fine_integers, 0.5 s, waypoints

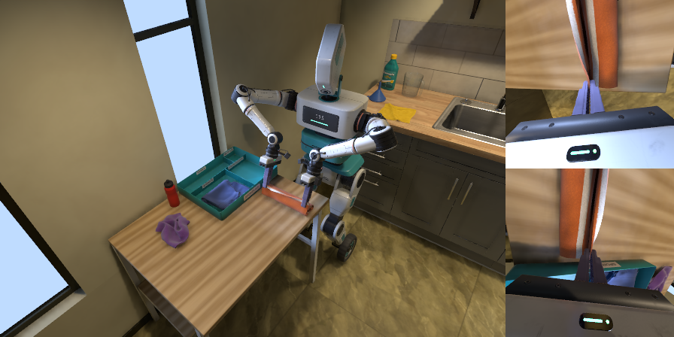R 445 -122 66, 35 0 -94, 94 0 35, 4. L 442 118 64, 36 0 -93, -93 0 -36, 4. Base. Camera 1356 675 1132, -56 -55 -62, -65 75 -7
44493,-12179,6578,20291,20251,3701,430,44202,11783,6394,-20188,20239,-3790,419,0,0,0

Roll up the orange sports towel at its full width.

41437,-12254,5984,19085,18910,5531,0,41102,11857,5823,-18919,18990,-5628,625,-2,-2,-2
